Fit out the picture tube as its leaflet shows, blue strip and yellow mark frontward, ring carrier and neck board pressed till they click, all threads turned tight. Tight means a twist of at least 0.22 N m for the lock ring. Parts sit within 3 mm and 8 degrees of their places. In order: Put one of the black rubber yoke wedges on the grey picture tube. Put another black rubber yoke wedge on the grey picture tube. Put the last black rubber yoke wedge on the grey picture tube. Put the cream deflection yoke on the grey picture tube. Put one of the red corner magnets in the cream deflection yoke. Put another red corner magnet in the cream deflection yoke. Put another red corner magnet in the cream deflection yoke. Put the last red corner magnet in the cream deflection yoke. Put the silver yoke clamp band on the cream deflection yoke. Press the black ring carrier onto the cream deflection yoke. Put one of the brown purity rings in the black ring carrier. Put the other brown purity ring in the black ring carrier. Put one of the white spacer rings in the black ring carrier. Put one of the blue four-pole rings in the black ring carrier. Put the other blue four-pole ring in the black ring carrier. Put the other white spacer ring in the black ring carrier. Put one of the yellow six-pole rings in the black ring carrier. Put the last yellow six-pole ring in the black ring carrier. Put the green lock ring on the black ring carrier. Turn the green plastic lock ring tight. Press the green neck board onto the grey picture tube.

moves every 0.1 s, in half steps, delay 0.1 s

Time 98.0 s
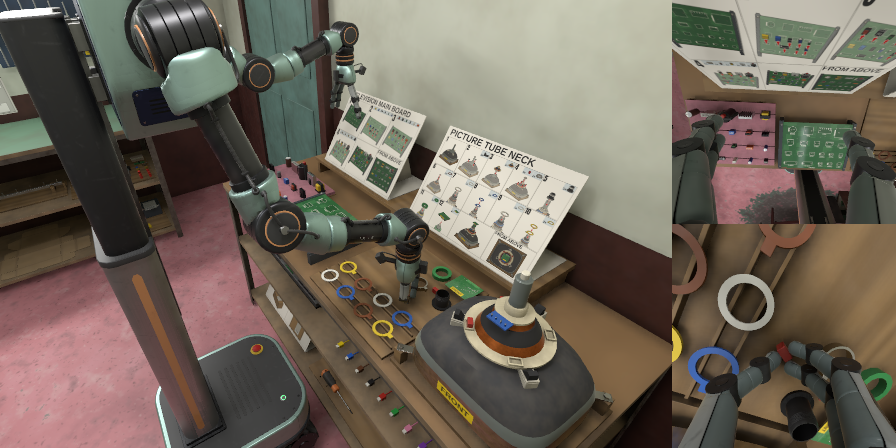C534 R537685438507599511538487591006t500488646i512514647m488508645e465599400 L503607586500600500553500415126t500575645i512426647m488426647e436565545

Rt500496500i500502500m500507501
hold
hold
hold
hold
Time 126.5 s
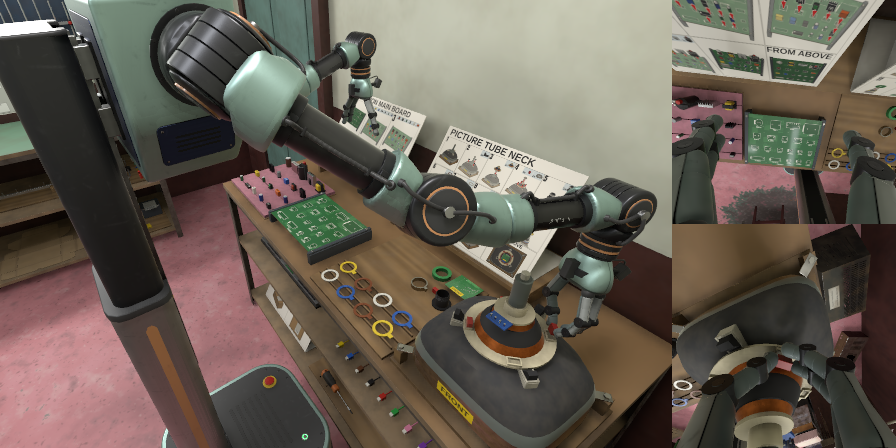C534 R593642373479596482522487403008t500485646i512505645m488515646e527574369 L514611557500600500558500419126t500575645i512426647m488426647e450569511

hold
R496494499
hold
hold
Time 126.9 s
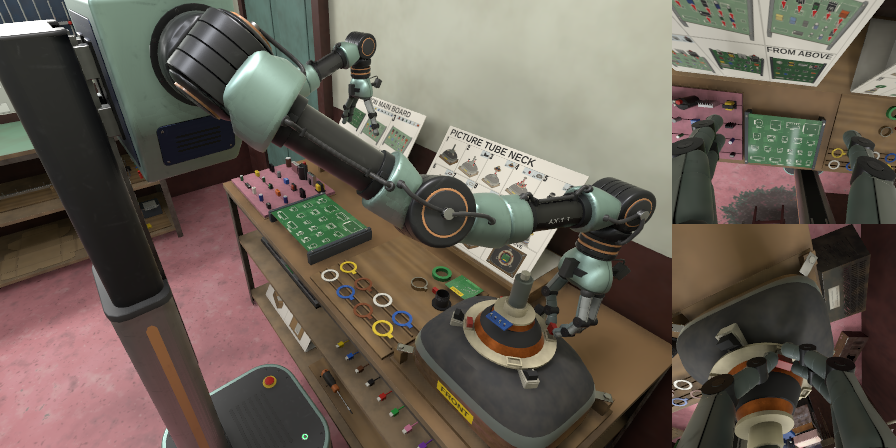C534 R593641373479596482522487403008t500485646i512505645m488515646e527575369 L514611557500600500558500419126t500575645i512426647m488426647e450569511

R496500499
R498502498500502498500
R498502498
R498502500
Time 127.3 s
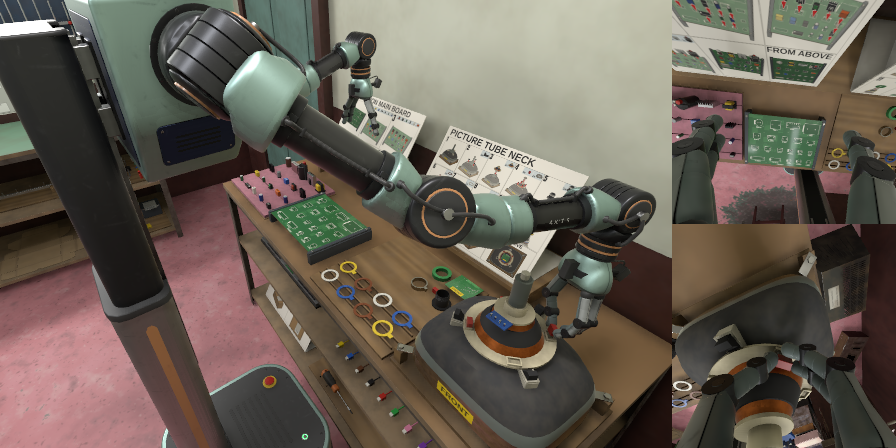C534 R593642373479596482522487403008t500485646i512505645m488515646e527575368 L514611557500600500558500419126t500575645i512426647m488426647e450569511

hold
R499500504
R498500502
R498500500500500498500
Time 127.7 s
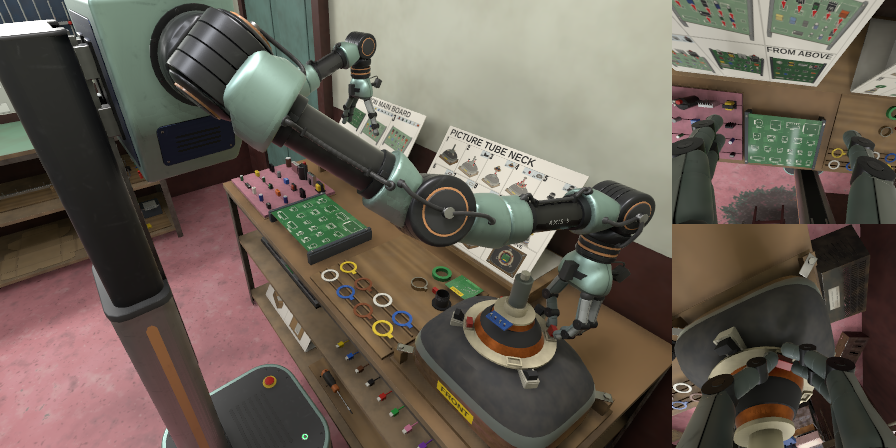C534 R593643373479596482522487403008t500485646i512505645m488515646e527574369 L514611557500600500558500419126t500575645i512426647m488426647e450569511

R496498499502500489500
R491498497507500479500
R487498496509500470500
R485500494513500466500
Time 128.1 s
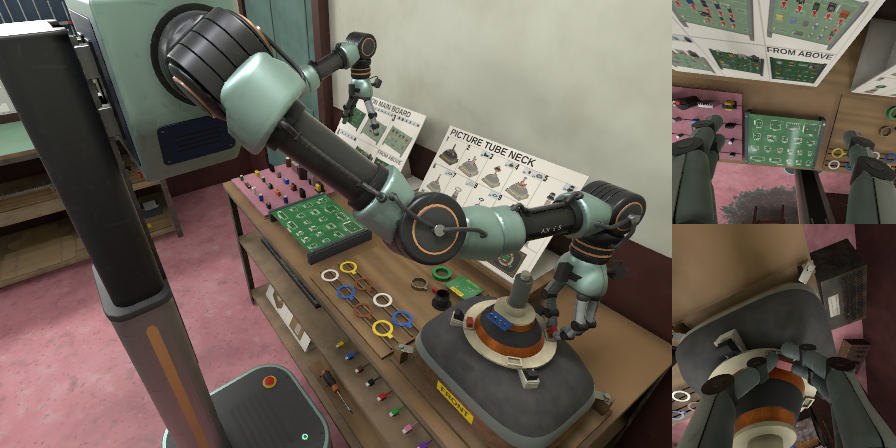C534 R593643373489598485520487403008t500485646i512505645m488515646e523578364 L514611557500600500558500419126t500575645i512426647m488426647e450569511

R487498496514500472500
R492498499
hold
hold
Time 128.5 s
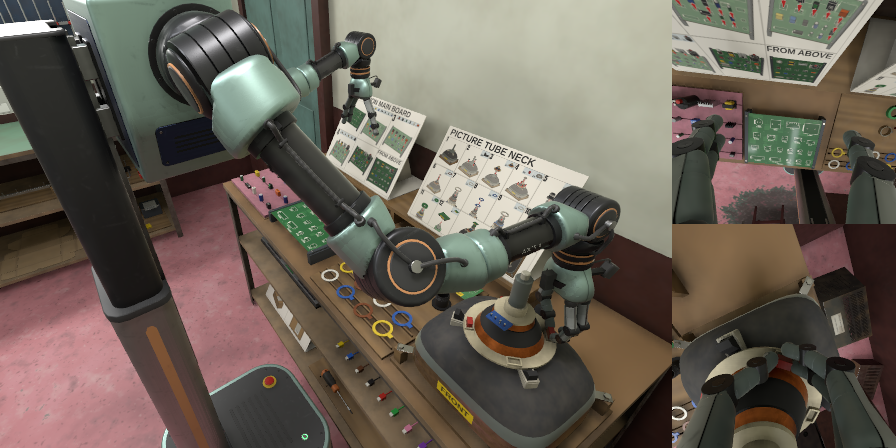C534 R592643373505600492519491402008t500485646i512505645m488515646e514583349 L513611556500600500558500419126t500575645i512426647m488426647e450569511

hold
hold
Ri500499500m500496499
Rt500501499i500499500m500499499
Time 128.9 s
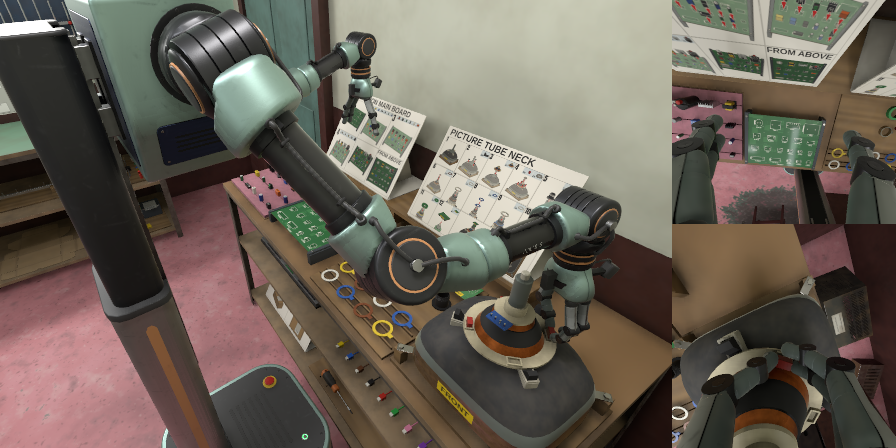C534 R592644373505600492519491402008t500485646i512505645m488515646e514583350 L514611557500600500558500419126t500575645i512426647m488426647e450569511

Rt500499500i500501500m500501500
Rt500498500i500503500m500502500
Rt500497500i500504500m500503500
Rt500496500i500505500m500504500
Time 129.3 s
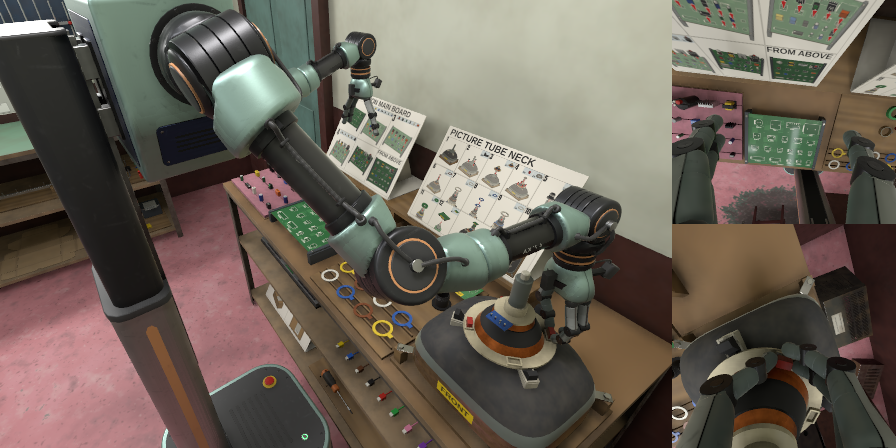C534 R592644373505600492519491402011t500483646i512506645m488516646e514583350 L514611557500600500558500419126t500575645i512426647m488426647e450569511

Rt500496500i500511501m500504500
Ri500510501m500502500
Ri500508501
hold
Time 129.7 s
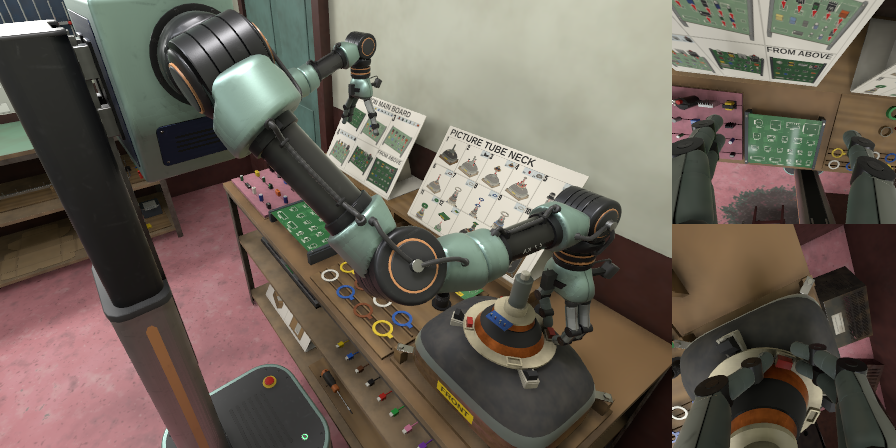C534 R592644373505600492519491402022t500479646i512516646m488520646e514583350 L514611556500600500558500419126t500575645i512426647m488426647e450569511

Ri500502501
hold
Ri500501500
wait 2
R496480499
R496464501t500504499i500496500m500496500
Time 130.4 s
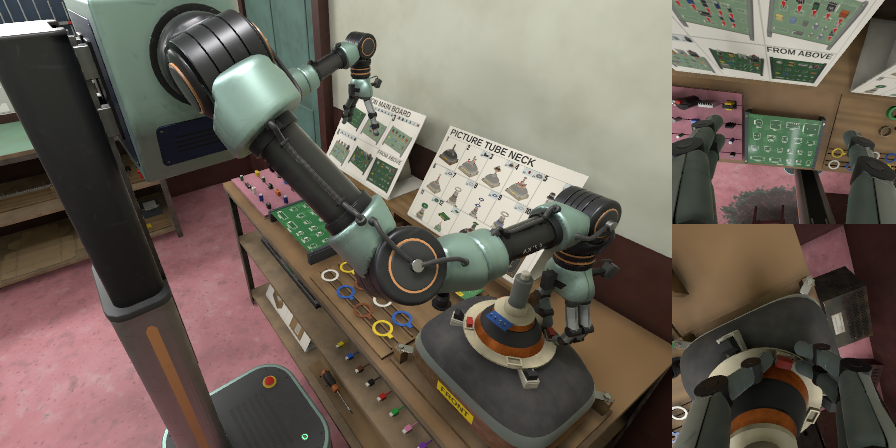C534 R592643373505600492519491402024t500479646i512519646m488520646e514583350 L514611557500600500558500419126t500575645i512426647m488426647e450569511

R496460511500490500500i500498500m500498500
R493468530500476500500t500503500i500498500m500497500
R485480561500452500500t500502500i500499500
R478492591500430500500t500504499i500497499m500497499
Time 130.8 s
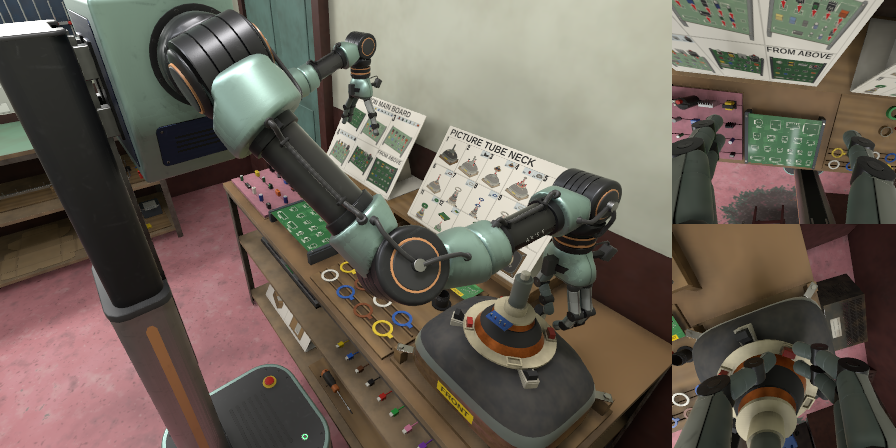C534 R591636377506600492530491405018t500483645i512517646m488517646e514582349 L514611556500600500558500419126t500575645i512426647m488426647e450569511

R470506604498416498500t500501500i500499500m500499500
R464520605498412498500t500499500
R457534600498412498500
R452540595500412498500
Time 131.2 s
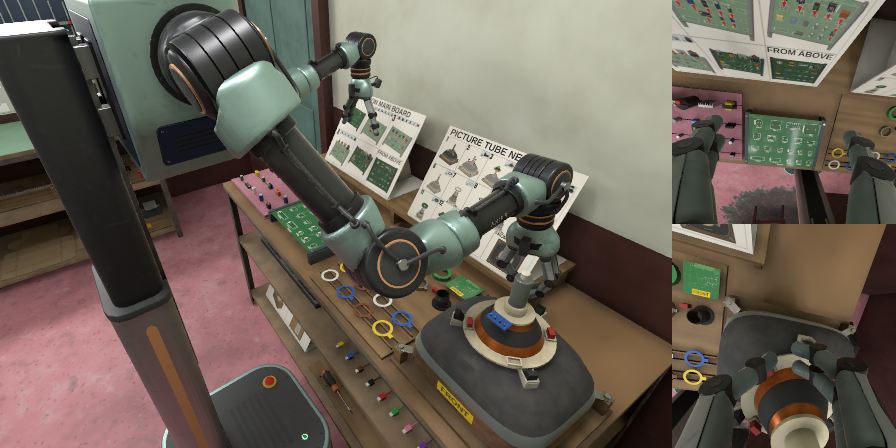C534 R585639398510599496579490439015t500484645i512516646m488516646e511590360 L514611557500600500558500419126t500575645i512426647m488426647e450569511

R449548587500412500500
R446552583500412500500
R446556581500412498500
R444558580500412498500
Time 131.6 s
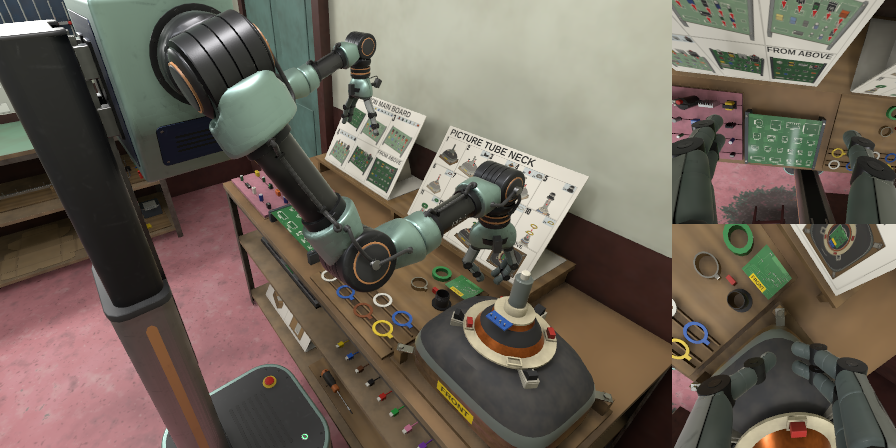C534 R575650417510599503599490498016t500483645i512516646m488516646e502597372 L514611557500600500558500419126t500575645i512426647m488426647e450569511

R442560580500410498500
R443562578502410498500
R445564574502412498500
R448562567502416498500
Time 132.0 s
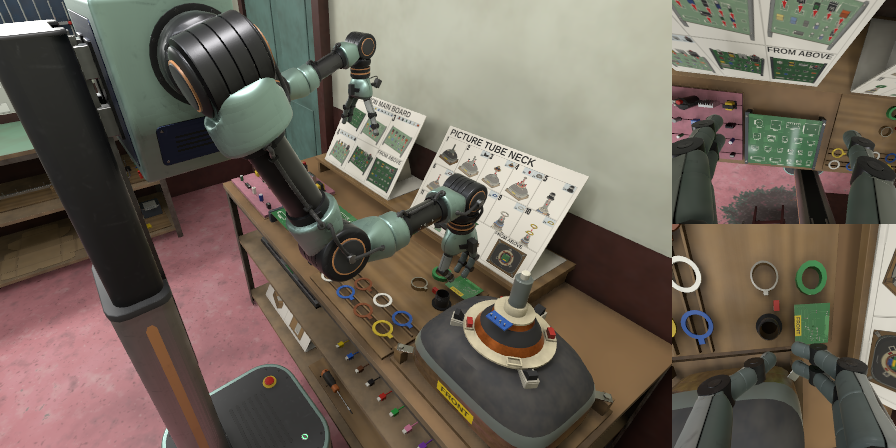C534 R563664434508599509580488559016t500483645i512516646m488516646e493601383 L513611557500600500558500419126t500575645i512426647m488426647e450569511

R458556553502432500500
R473544535500454500500
R486524516500476498500
hold
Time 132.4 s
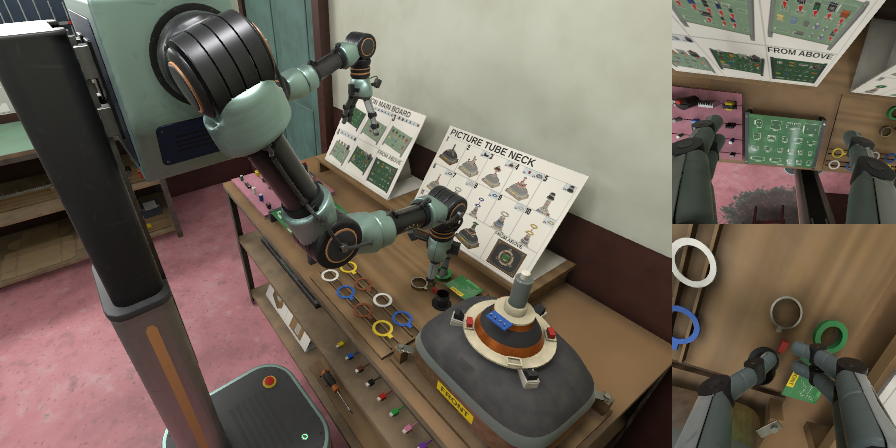C534 R555675444503599512548488587016t500483645i512516646m488516646e489600392 L513611557500600500558500419126t500575645i512426647m488426647e450569511

hold
hold
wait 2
R502498498
R504500497
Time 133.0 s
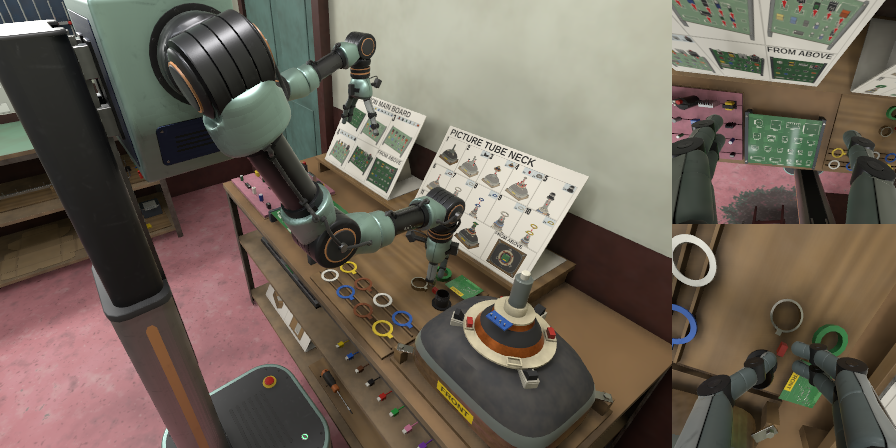C534 R555675444504599512546488588016t500483645i512516646m488516646e489600392 L513611557500600500558500419126t500575645i512426647m488426647e450569511

hold
hold
hold
R496518501
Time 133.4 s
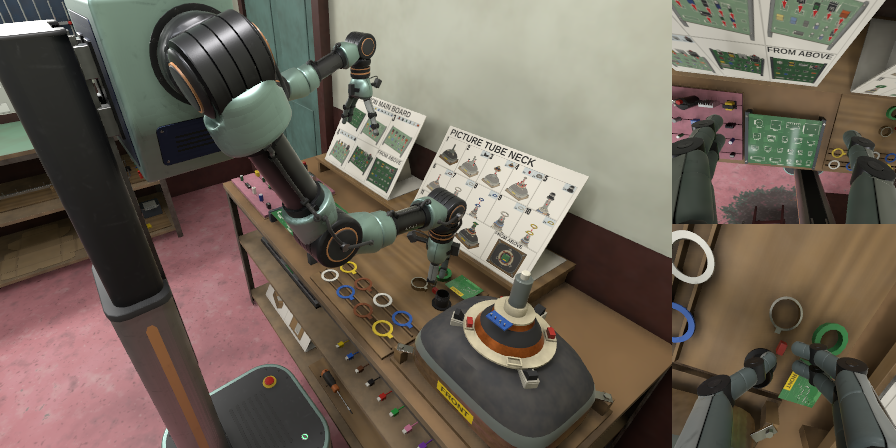C534 R556675444504599512547488588016t500483645i512516646m488516646e490600392 L513611557500600500558500419126t500575645i512426647m488426647e450569511

R494538501500498502500
R494542501
R498530500
R498518498
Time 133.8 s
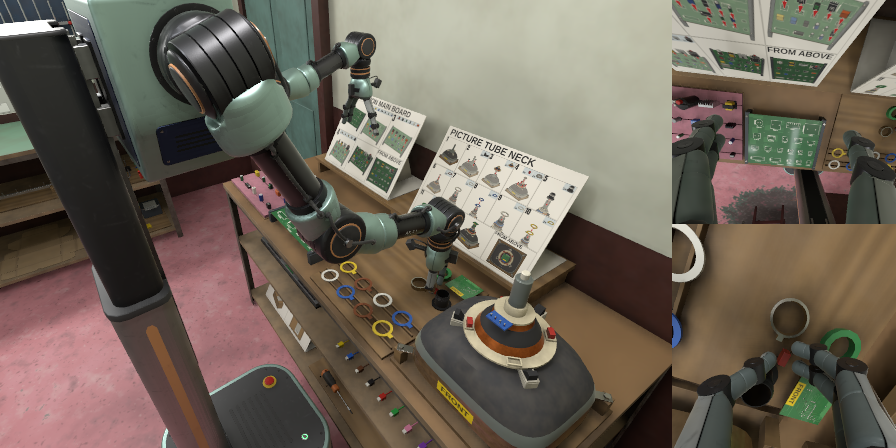C534 R555682445503599512546488588016t500483645i512516646m488516646e491599394 L513611557500600500558500419126t500575645i512426647m488426647e450569511

hold
hold
Rt500503500i500497500m500496500
Rt500504500i500496500
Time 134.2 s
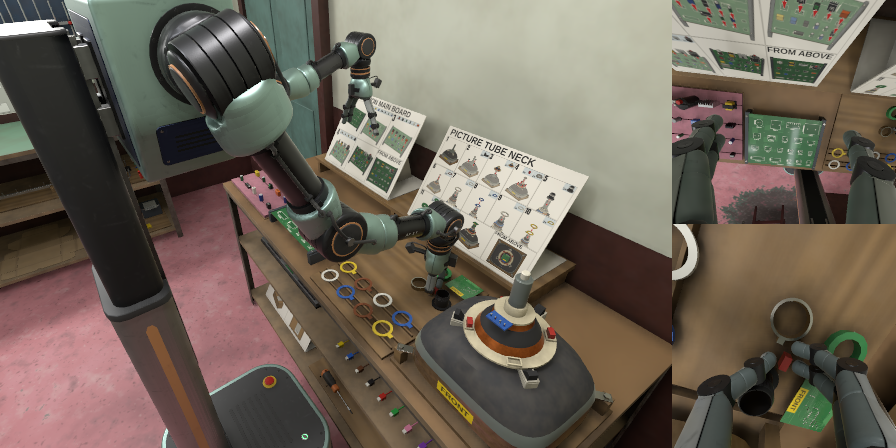C534 R555684445503599512546488588015t500483645i512516646m488515646e492599394 L513611557500600500558500419126t500575645i512426647m488426647e450569511

Rt500504500i500496500m500495500
Rt500504500i500496500m500495500
Rt500504500i500496500m500495500
Rt500504500i500496500m500495500
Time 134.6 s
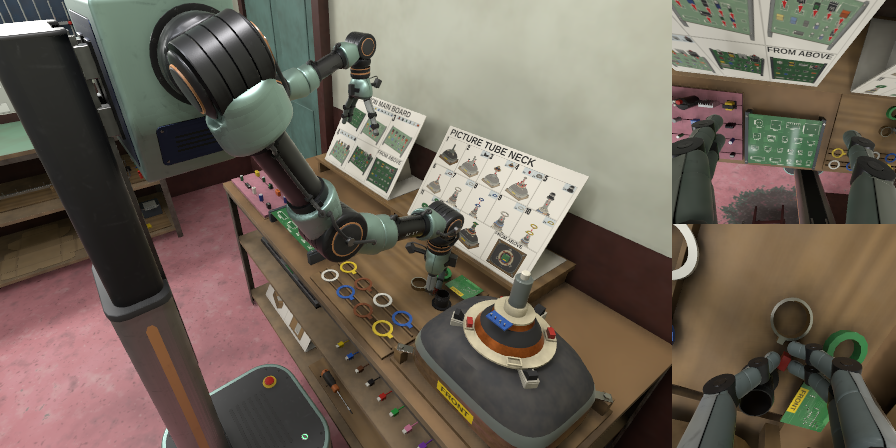C534 R555684444503599512546488588006t500488645i512511646m488511647e492599394 L513611557500600500558500419126t500575645i512426647m488426647e450569511

Rt500499500i500495500m500500499
Ri500495500m500500499
Rt500501500i500498500m500498499
Rt500505498i500499499m500495499
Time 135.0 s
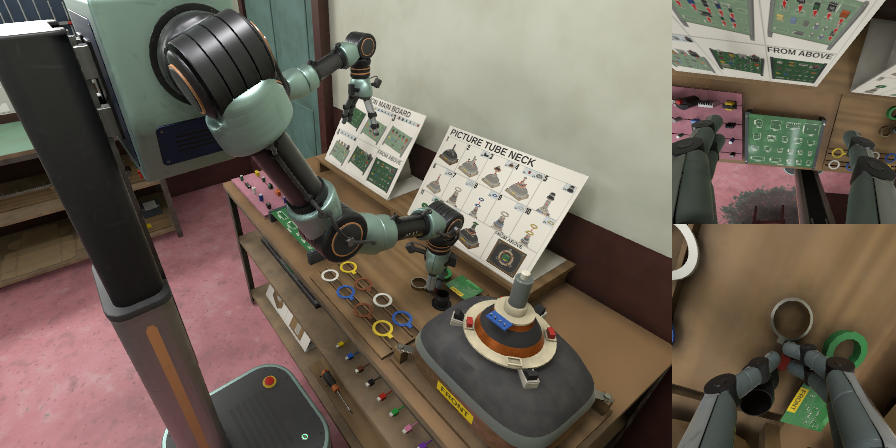C534 R555684444503599512546488588004t500487646i512506647m488511647e492599394 L513611557500600500558500419126t500575645i512426647m488426647e450569511

Rt500506498m500494499
hold
Rm500494498
hold
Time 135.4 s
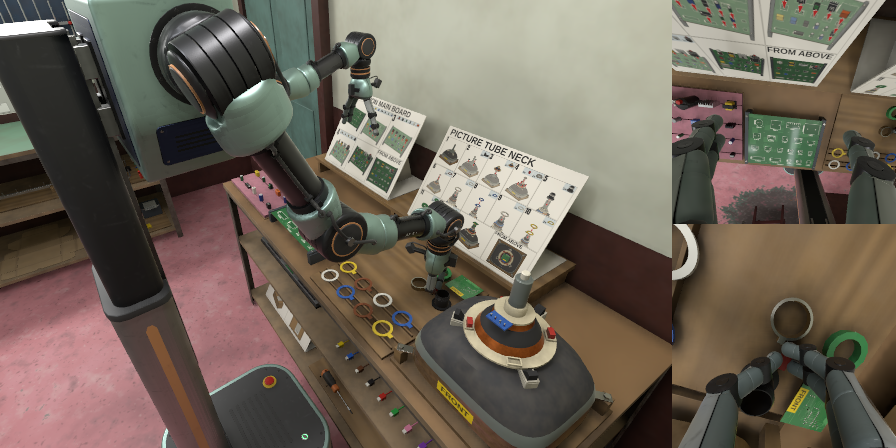C534 R555684444503599512546488588001t500490645i512506646m488510647e492599394 L513611557500600500558500419126t500575645i512426647m488426647e450569511

Rt500503499
R500494500
R500482500
R498470500
R495462497
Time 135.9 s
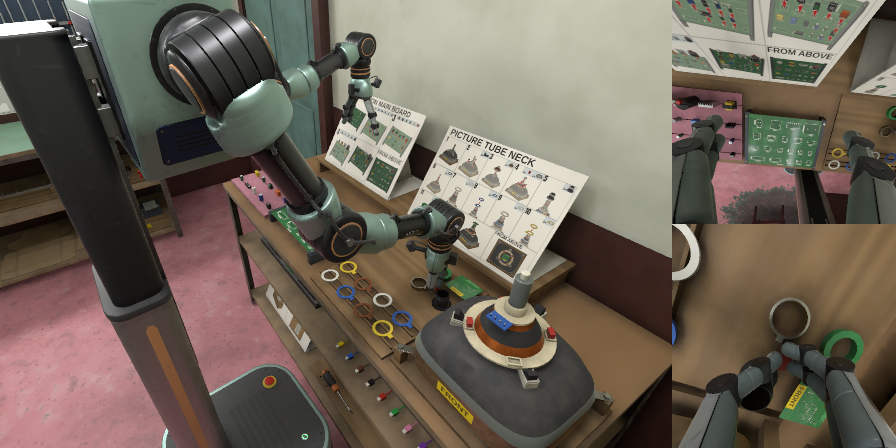C534 R556682445503599512546488588001t500490645i512506646m488510647e492599394 L514611557500600500558500419126t500575645i512426647m488426647e450569511

R489462496
R470472491
R449488484
R442502469500502500500
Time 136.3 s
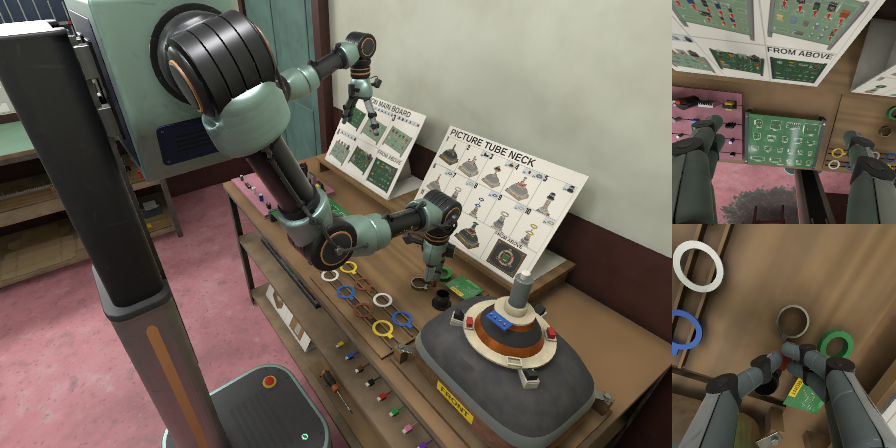C534 R551676443503599512546488588001t500490645i512506646m488510647e487601391 L514611557500600500558500419126t500575645i512426647m488426647e450569511

R449512458
R466524465500502500500
R485530482
R495530495
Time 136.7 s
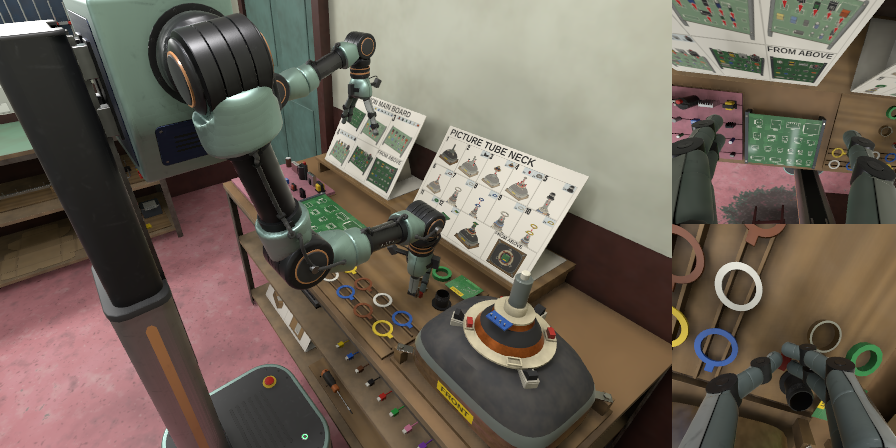C534 R543679437503599512547488587001t500490645i512506646m488510647e477605384 L513611557500600500558500419126t500575645i512426647m488426647e450569511

R500524498
R498514500
hold
R498498498
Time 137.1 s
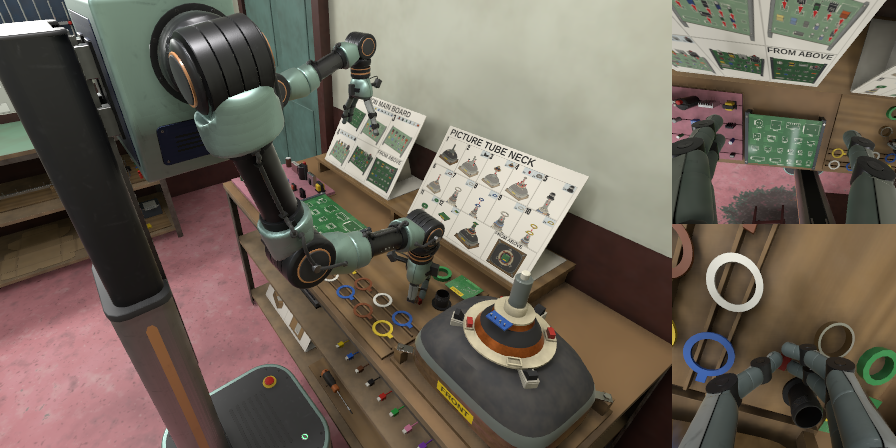C534 R543684436503599512547488587001t500490645i512506646m488510647e478605385 L514611557500600500558500419126t500575645i512426647m488426647e450569511

Rt500503499m500493497
Rt500502500m500495498
Rt500501500m500498499
Rt500499500i500501500m500501500
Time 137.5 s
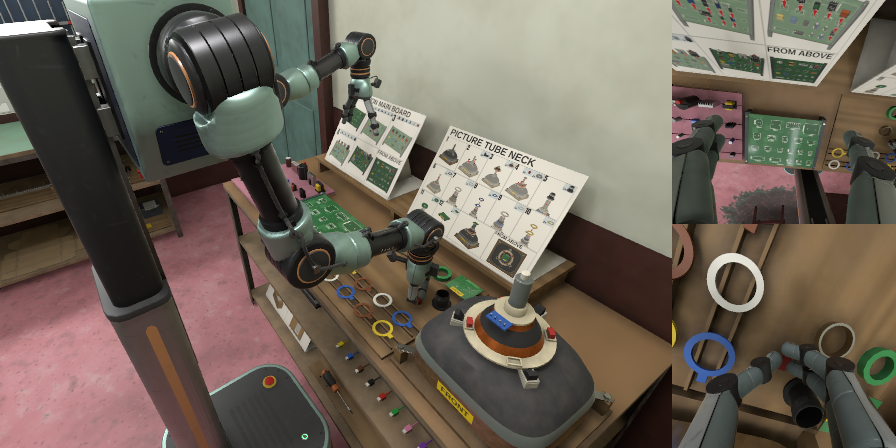C534 R543684436503599512547488587002t500489646i512506646m488510647e478605385 L513611557500600500558500419126t500575645i512426647m488426647e450569511

Rt500498499i500503500m500503500
Rt500497499i500504500m500504500
Rt500496500i500505500m500504500
Ri500507501m500505500
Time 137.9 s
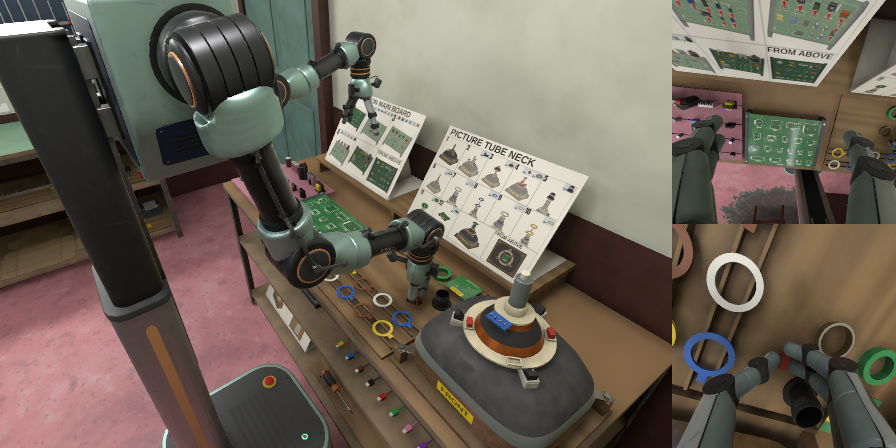C534 R543684436503599512547488587007t500487645i512509645m488513647e478605385 L513611557500600500558500419126t500575645i512426647m488426647e450569511

Rt500497501i500506501m500503500
Rt500498500m500501499
hold
hold
Ri500501500
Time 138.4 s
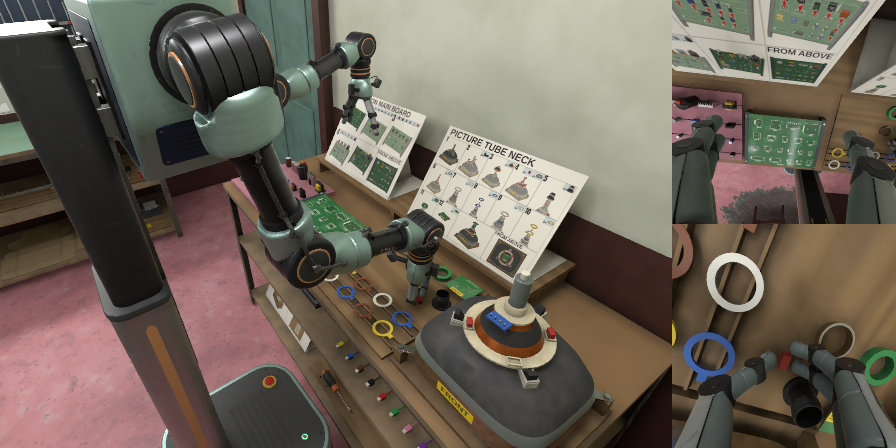C534 R543684436503599512547488587016t500483645i512515646m488516646e478605385 L513611557500600500558500419126t500575645i512426647m488426647e450569511

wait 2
R498484500
R498470500500498500500t500496500i500504500m500504500
R500468498500484500500
R500476498500464500500
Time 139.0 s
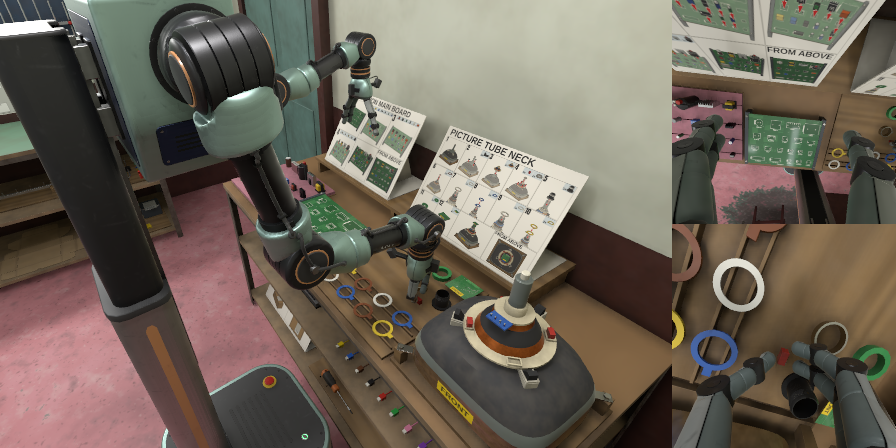C534 R542680436503599512546488588019t500481645i512517646m488518646e477605384 L513611557500600500558500419126t500575645i512426647m488426647e450569511

R502484498498440502500
R503488495498422502500
R503490495498414502500
R501492496498412500500
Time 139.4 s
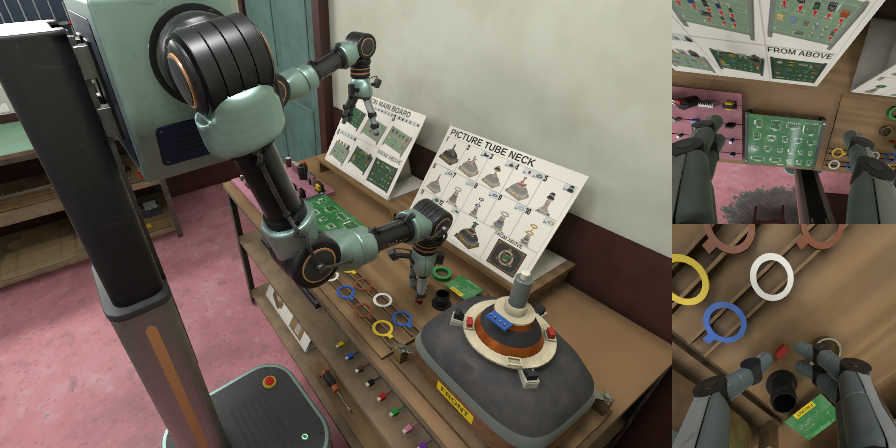C534 R543677436496599511502489599024t500479645i512519646m488520646e480604384 L513611557500600500558500419126t500575645i512426647m488426647e450569511

R501492496498410500500
R501492496498410500500
R501492496498414500500
R502492498498418500500
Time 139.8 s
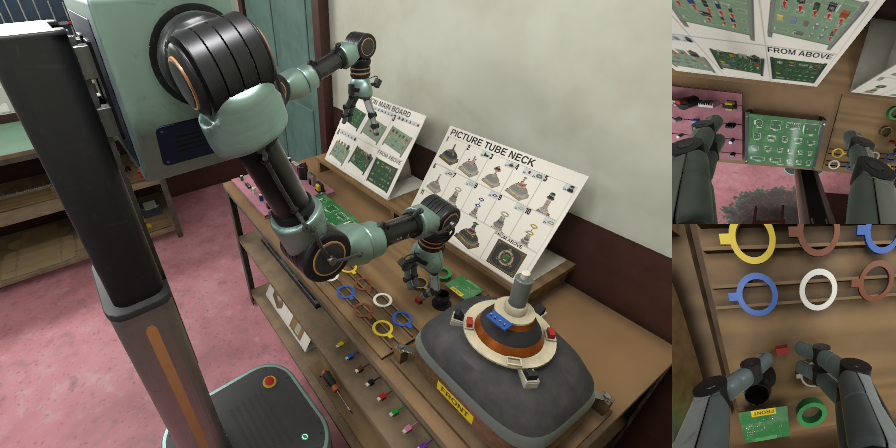C534 R543676435490599505442490581024t500479645i512519646m488520646e484603387 L513611557500600500558500419126t500575645i512426647m488426647e450569511

R500494498498448500500
R500498498500480500500
R498498498
hold
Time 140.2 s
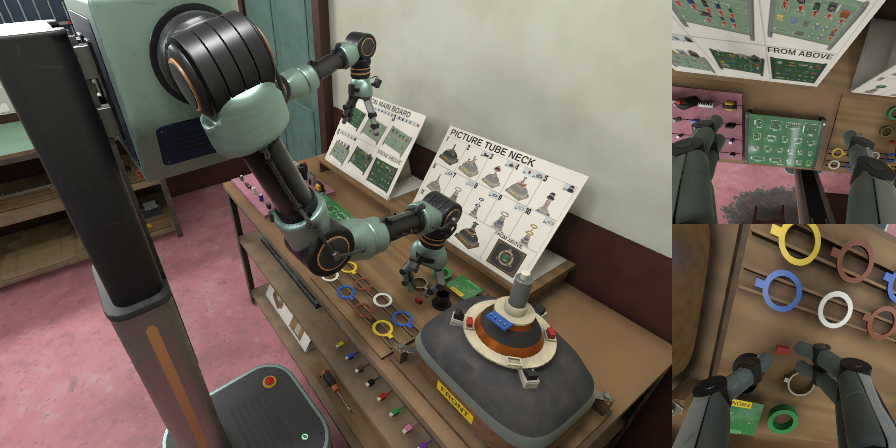C534 R544676435489599501420490559024t500479645i512519646m488520646e486602389 L513611557500600500558500419126t500575645i512426647m488426647e450569511

R498502498500500500500
R498520498500490500500
R500538498500482500500
R500542498500486500500
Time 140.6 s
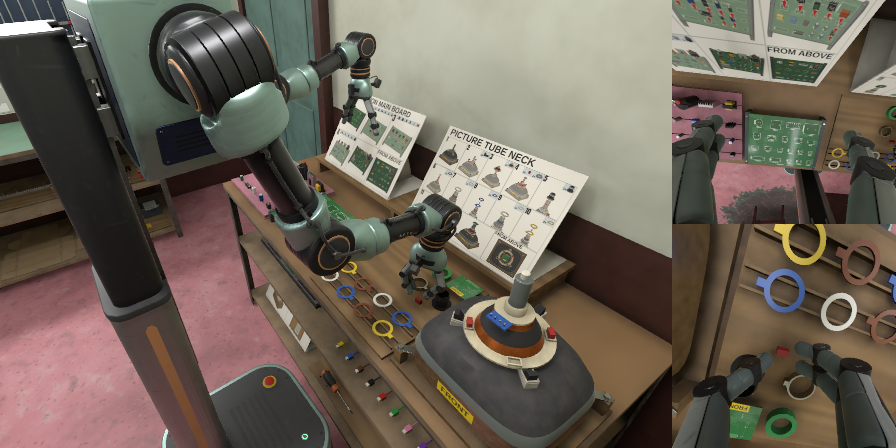C534 R544680434488599501416490554024t500479645i512519646m488520646e487602390 L513611557500600500558500419126t500575645i512426647m488426647e450569511

R500532498
R498516500
hold
R498498498
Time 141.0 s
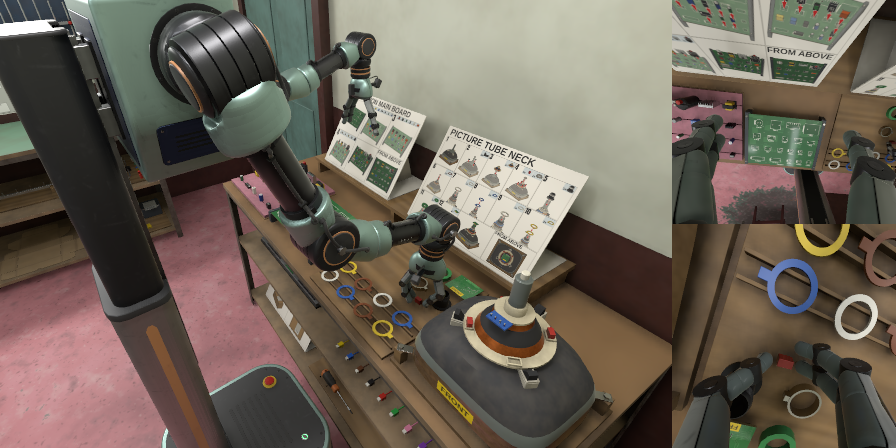C534 R544685435488599500415490552024t500479645i512519646m488520646e488601391 L514611557500600500558500419126t500575645i512426647m488426647e450569511

Rt500504500i500496500m500496500
Rt500505500i500495500m500495500
hold
Rt500505500i500495500m500495500
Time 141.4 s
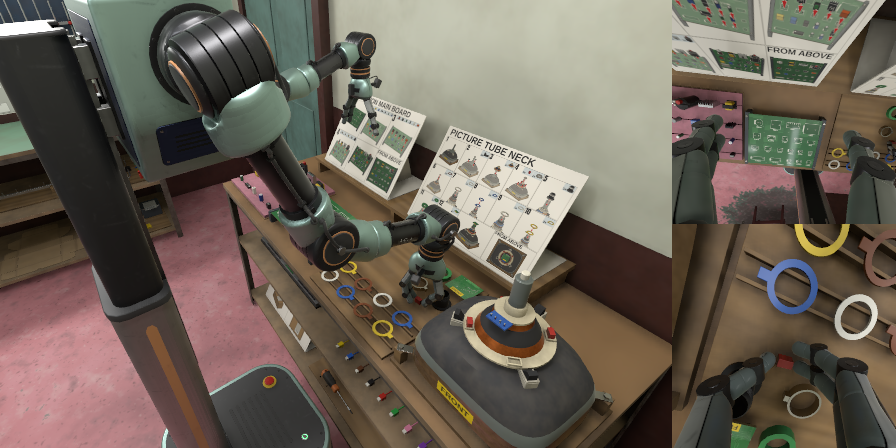C534 R544685434488599500415490552017t500483645i512516646m488516647e488601391 L513611557500600500558500419126t500575645i512426647m488426647e450569511

Rt500505500i500495500m500495500
Rt500499500i500495500m500500499
Rt500499500i500495500m500500499
Ri500495500
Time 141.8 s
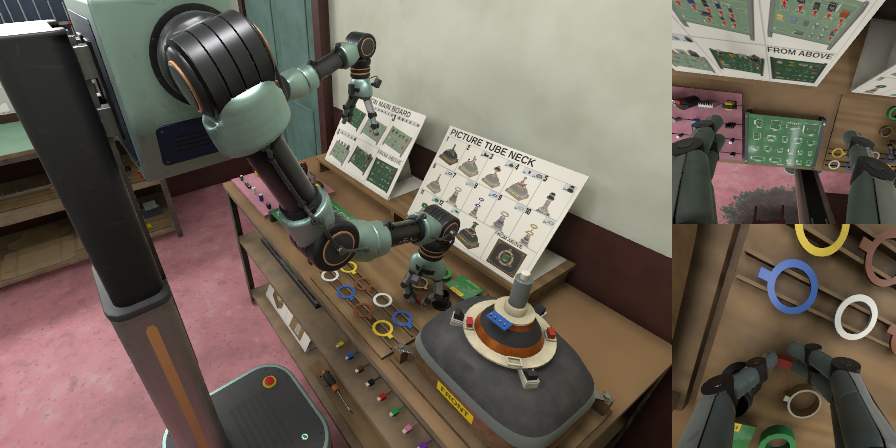C534 R544684434488599500415490552012t500484646i512511647m488515647e488601391 L513611557500600500558500419126t500575645i512426647m488426647e450569511

Ri500495500
Rt500502499i500499500
Rt500505498i500499499m500497499
Ri500499499
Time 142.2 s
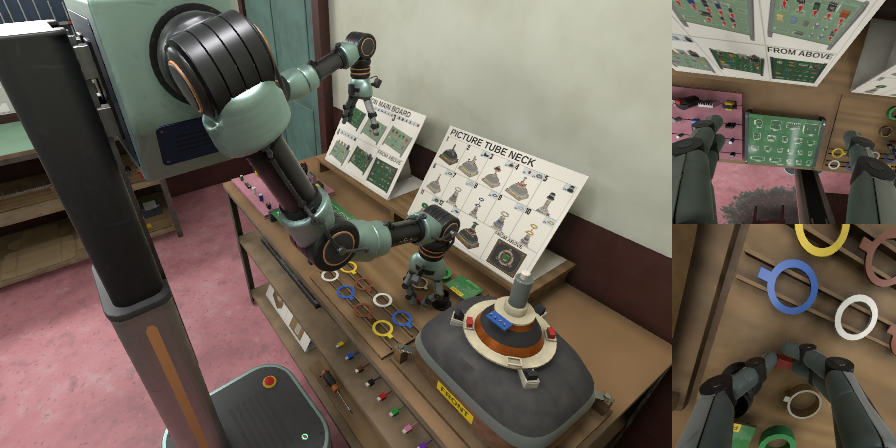C534 R544685434488599500415490552009t500485645i512507646m488516646e488601391 L513611557500600500558500419126t500575645i512426647m488426647e450569511

Rm500496499
hold
hold
R498486500
R498472498
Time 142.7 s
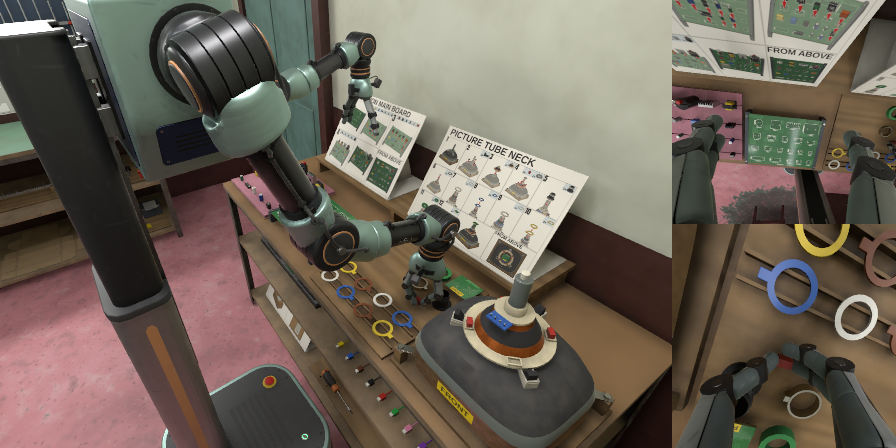C534 R544685434488599500415490552008t500486645i512506646m488516646e488601391 L513611557500600500558500419126t500575645i512426647m488426647e450569511

R500464498
R500464498
R498476500
hold
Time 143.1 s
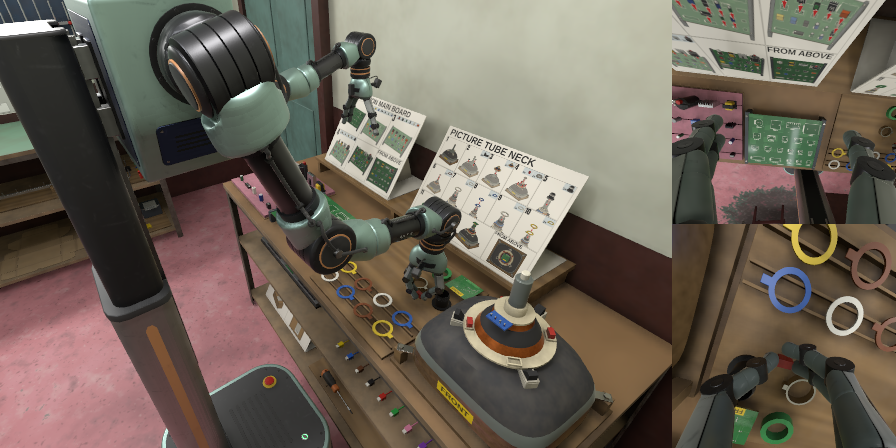C534 R544678434489599501415490552008t500486645i512506646m488516646e486602389 L513611557500600500558500419126t500575645i512426647m488426647e450569511

hold
R500498498
R500496498 L498496498
R500488498e502490502 L498488498e502486502
R498472498e502474502 L498472498e502470502
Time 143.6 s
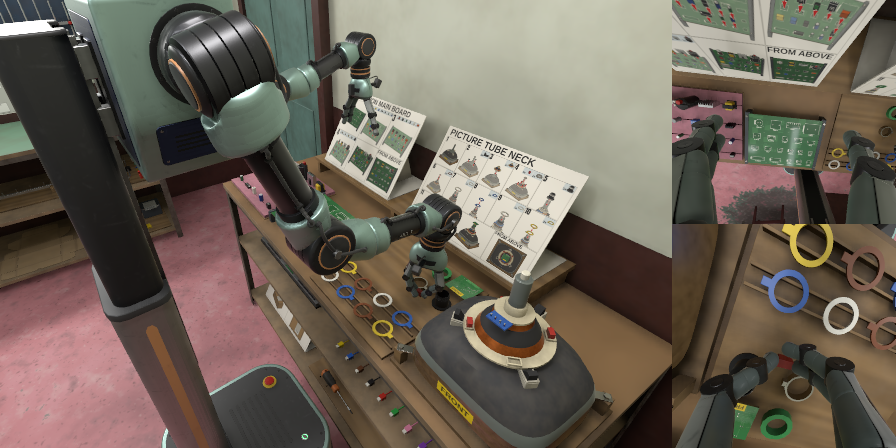C534 R544677434488599500415490552008t500486645i512506646m488516646e487602389 L513611557500600500558500419126t500575645i512426647m488426647e450569511

R498456500e502460502 L498456498e502456502
R498448498e500456502 L498446498e502450502
R498448498e500456502 L498448498e504450501
R498452498e502456502 L498450498e502450502
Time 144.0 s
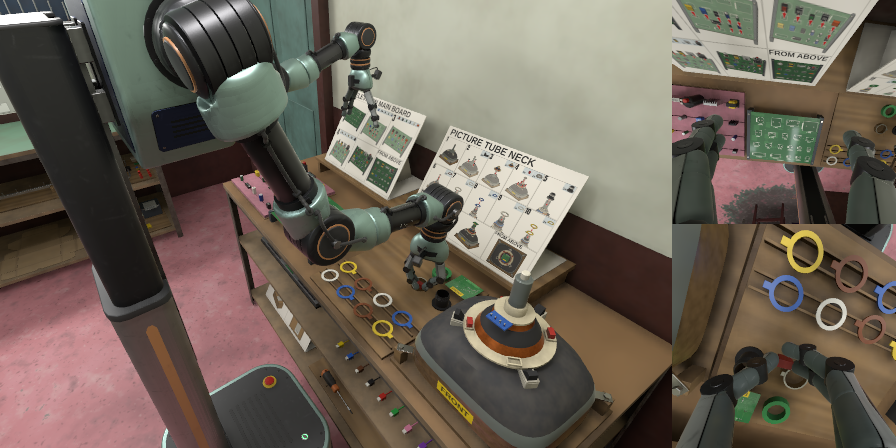C534 R544669434489599501415490552008t500486645i512506646m488516646e486595389 L513603557500600500558500419126t500575645i512426647m488426647e450562511

R498456500e503456504 L498456498e502454502
R500462500e505456503 L498462498e502456502
R500476500e505462505 L498476498e500464500
hold
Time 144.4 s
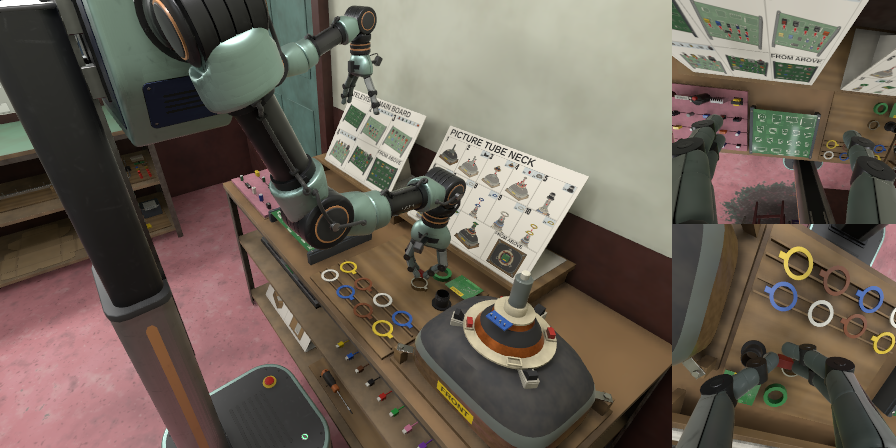C534 R544660435488599501415490552008t500486645i512506646m488516646e486587389 L514594557500600500558500419126t500575645i512426647m488426647e450553511

R498498498
Rm500495498
L498496498
hold
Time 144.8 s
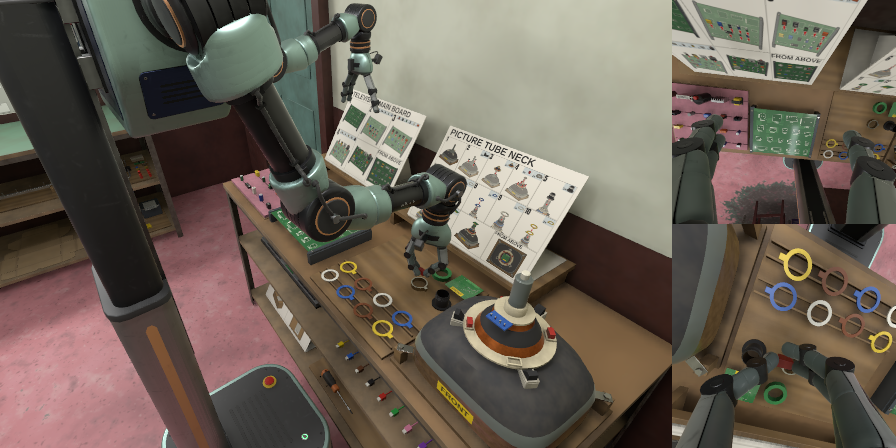C534 R544660434488599500415490552008t500486645i512506646m488515646e487584389 L514593557500600500558500419126t500575645i512426647m488426647e450551511

B499500500
B498500500
B498501500
hold
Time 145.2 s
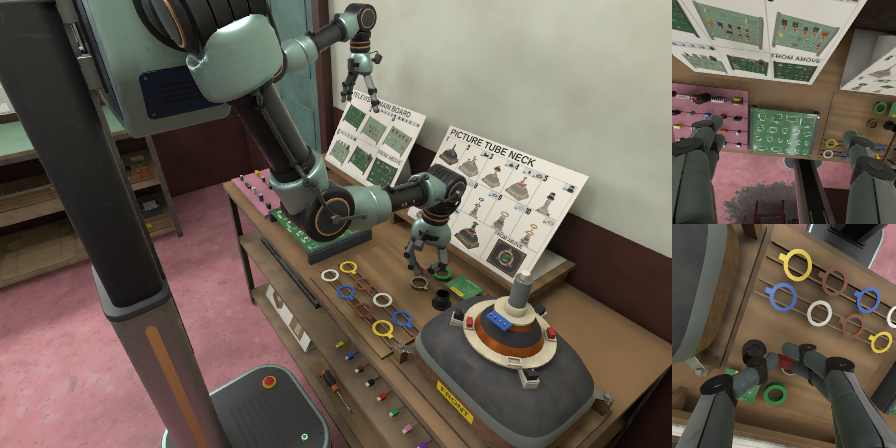C534 R544660434488599500415490552008t500486645i512506646m488515646e486584389 L513593557500600500558500419126t500575645i512426647m488426647e449551511

hold
hold
hold
hold
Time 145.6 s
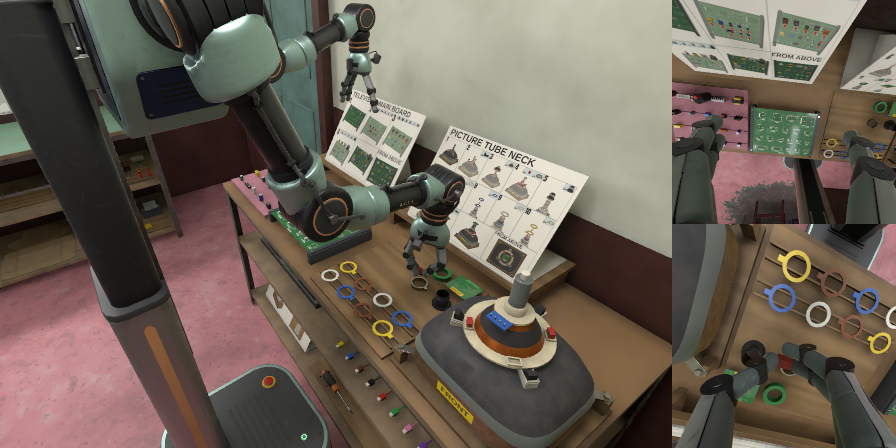C534 R543659434488599500415490552008t500486645i512506646m488515646e486584389 L513593557500600500558500419126t500575645i512426647m488426647e449551511

hold
hold
hold
hold
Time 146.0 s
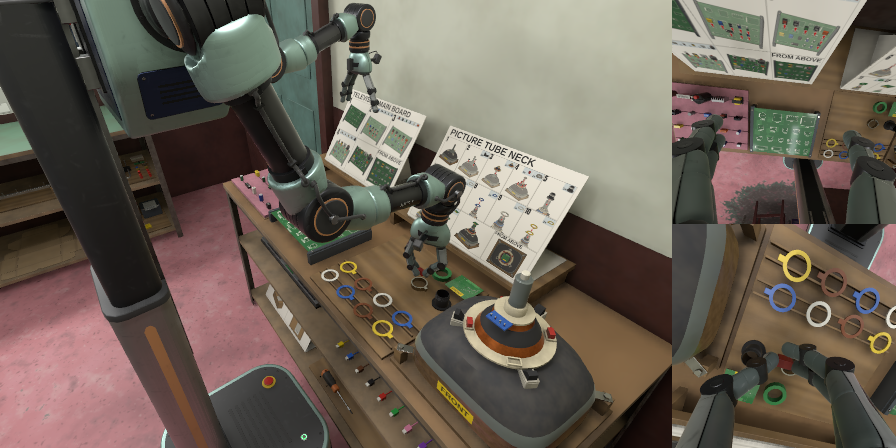C534 R543659434488599500415490552008t500486645i512506646m488515646e486584389 L513593557500600500558500419126t500575645i512426647m488426647e449551511

R499488478
R498476452
R498464423500494498500
R497456405501486494500
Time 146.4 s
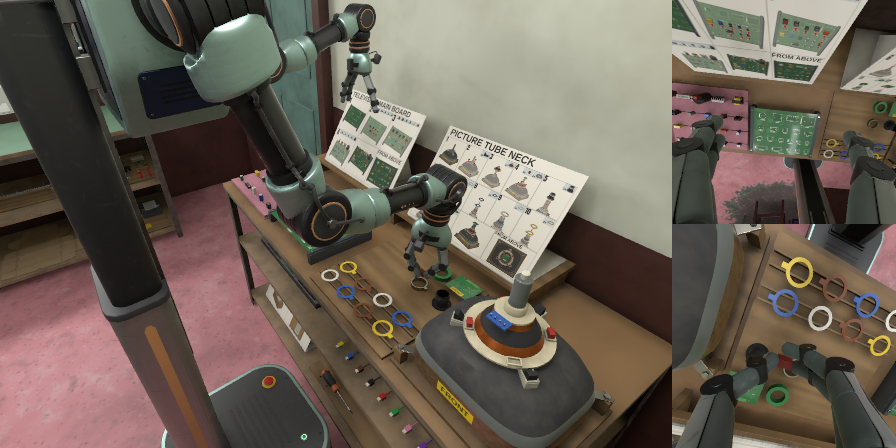C534 R543657430488599500415490552008t500486645i512506646m488515646e485585385 L513593557500600500558500419126t500575645i512426647m488426647e449551511

R496454395501480492500
R493458392502474489500
R493462394502472489500
R493464390502470489500
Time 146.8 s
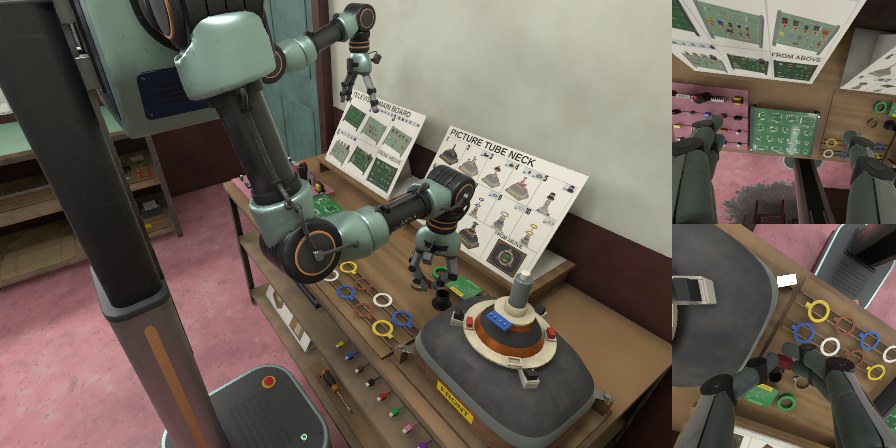C534 R543648409494600500409495540008t500486645i512506646m488515646e480586364 L513593556500600500558500419126t500575645i512426647m488426647e449551511

R495466391502470489500
R499468391504470489500
R508472397505472491500
R518474398505474491500
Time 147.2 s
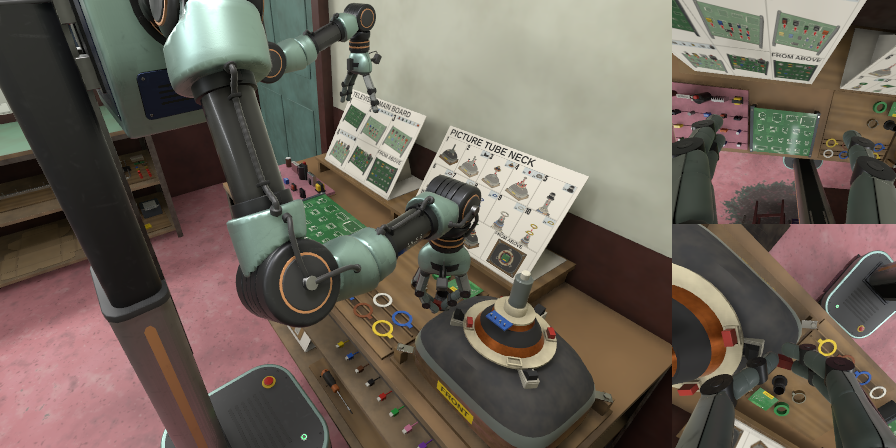C534 R542642387502600502402502520008t500486645i512506646m488515646e481575333 L513593556500600500558500419126t500575645i512426647m488426647e449551511

R536478405505474491500
R551478411507472491500
R573480424507472491500
R587484438507472491500
